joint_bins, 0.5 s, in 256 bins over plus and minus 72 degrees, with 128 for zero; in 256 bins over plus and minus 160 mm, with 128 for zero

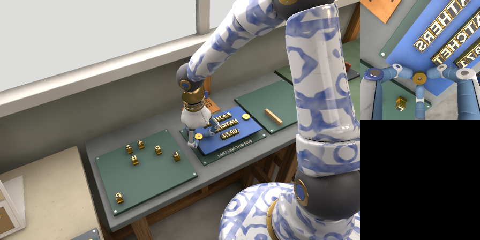R joints 42 31 34 120 -34 41 -152, 432 -113 24, -4 -8 -100, -98 22 2, 30, tips 0 -24 132, 20 11 133, -20 12 132. Torso joints 528. Base. Camera 89 346 665, 49 -53 -69, -78 -63 -6

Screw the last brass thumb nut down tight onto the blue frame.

128 128 128 128 128 128 129 14 128 132 127 123 125 125 133 125 126 128 128 128 128
